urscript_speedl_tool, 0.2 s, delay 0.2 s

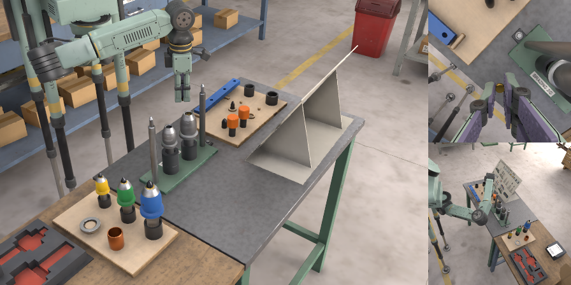R -84 674 1176, 0 100 0, 16 0 -99, 10. Base. Camera 1633, 1 59 81, 100 -2 0

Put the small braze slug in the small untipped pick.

speedl(in_tool([-0.037, 0.225, -0.061, 0.02, -0.03, 0.68]), a=5)
rq_move(255)
set_base([0.000, 0.000, 0.00])
